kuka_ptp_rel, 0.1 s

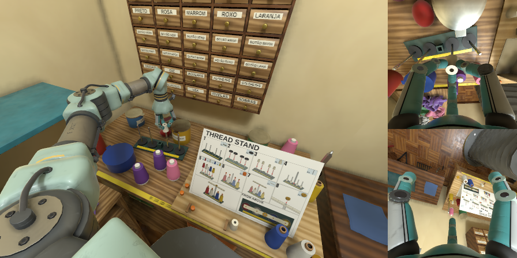R joints 155 56 -114 103 -110 149 77, 336 -337 1405, 0 0 -100, 0 100 0, 142, tips 0 -82 147, 71 41 147, -71 41 147. L joints 81 60 -83 65 -128 105 -83, 532 524 1030, 0 1 -100, 57 -82 -1, 20, tips 0 17 146, 16 -9 146, -16 -9 146. Torso joints 491. Base. Camera 96 49 1536, 63 43 -65, 57 -82 0

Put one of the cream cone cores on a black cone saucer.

L: PTP_REL {A1 -0.32, A2 -0.11, A3 0.07, A4 -0.19, A5 0.11, A6 -0.37, A7 0.09}
L: GRIP(5.0)
